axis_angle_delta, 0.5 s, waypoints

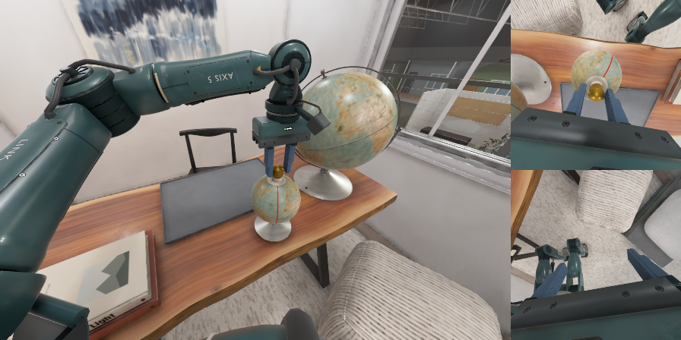R 278 -371 1011, 0 0 -100, 0 -100 0, 110. L 445 34 975, -1 -1 -100, -52 85 0, 35. Base. Head 12 35. Camera 115 18 1201, 80 17 -57, 21 -98 0

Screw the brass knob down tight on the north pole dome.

right position: 0.0 0.0 0.0
left position: 0.0 0.0 0.0; rotation: 0.01 0.00 1.00 67.1
base: 0.0 0.0 0.0
